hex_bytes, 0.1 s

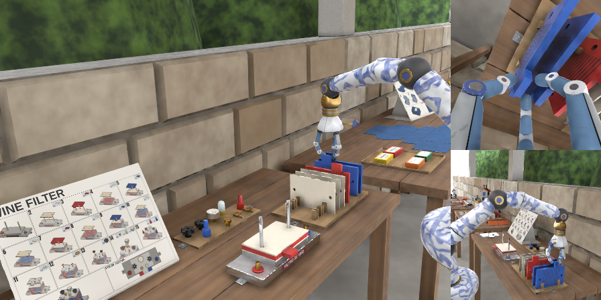R 370 483 1555, 1 100 1, -64 1 -77, 32, tips 0 -24 147, 20 12 146, -20 12 147. Base. Camera 630, -1 28 96, 100 5 0

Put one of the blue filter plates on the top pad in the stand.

800800800800800800D158008378007CC7E68018307D7800800800800
